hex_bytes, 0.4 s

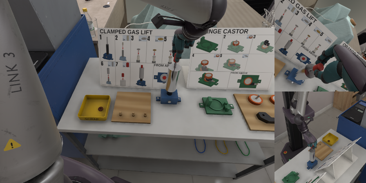R 138 328 460, 0 100 2, 7 -2 100, 13, tips 16 32 124, 23 60 125, 6 61 125, -10 43 56, -22 42 51. Camera 594, -3 75 66, 100 3 0

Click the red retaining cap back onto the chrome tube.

80D80F82F800800800FFF800800800800800800800800800800800800800800800
